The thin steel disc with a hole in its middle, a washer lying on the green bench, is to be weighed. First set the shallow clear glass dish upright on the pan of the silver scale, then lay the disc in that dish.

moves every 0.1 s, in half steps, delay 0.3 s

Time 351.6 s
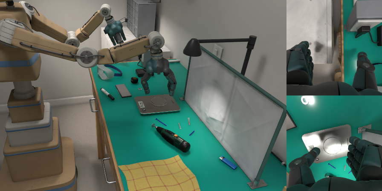C530 R524657537514599501599486503097t500437680i543559684m514559684r486559684l457559684e434611525 L463652691540591513530501404156t500597680i543407683m514407683r486407683l457407683e374645682

R454496568507500508500t500512500i500488500m500488500r500488500l500488500
R449496578505500509500t500512500i500488500m500488500r500488500l500488500
R447496582505500509500t500512500i500488500m500488500r500488500l500488500
R447500582505500509500t500512500i500487500m500487500r500487500l500487500
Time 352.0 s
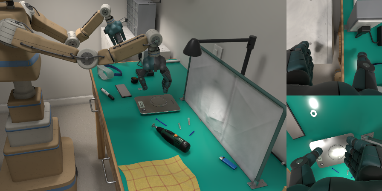C530 R519657547510599504599490502076t500447680i543549684m514549684r486549684l457549684e434614527 L463652691540591513530501404156t500597680i543407683m514407683r486407683l457407683e374645682

R450506580506500510500t500512500i500487500m500487500r500487500l500487500
R453512573506498510500t500512500i500487500m500487500r500487500l500487500
R459520560508498509500t500512500i500487500m500487500r500487500l500487500
R469524545507500508500t500512499i500494499m500494499r500494499l500494499
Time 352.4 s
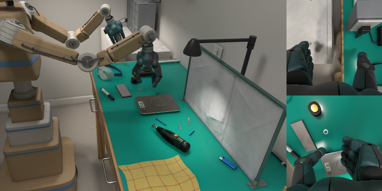C530 R508657565504600508600496502050t500458681i543534684m514534684r486534684l457534684e432620533 L463652691540591513530501404156t500597680i543407683m514407683r486407683l457407683e374645682

R478522530504500507500t500512499i500493499m500493499r500493499l500493499
R487514517503500505500t500502499i500498499m500498499r500498499l500498499
R492506507504500502500t500501500i500498500m500498500r500498500l500498500
R496500500t500504500i500498500m500498500r500498500l500498500
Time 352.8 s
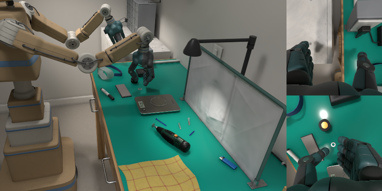C530 R501662577498599512600502502026t500470680i543522684m514522684r486522684l457522684e429624539 L463652691540591513530500404156t500597680i543407683m514407683r486407683l457407683e374645682

Rt500504500
Ri500499500m500499500r500499500l500499500
Rt500499500
R496498498t500502500i500499500m500499500r500499500l500499500
